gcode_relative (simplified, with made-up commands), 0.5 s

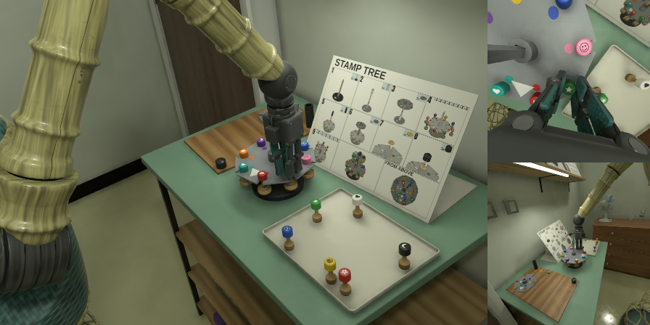R 667 -256 111, 0 0 -100, 8 -100 0, 20. Base. Camera -14 -983 779, 51 67 -54, 73 -67 -15

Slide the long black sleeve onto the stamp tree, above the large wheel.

G91 G1 X0.3 Y0.4 Z-4.8 A0.0 B0.0 C0.0 S35.6
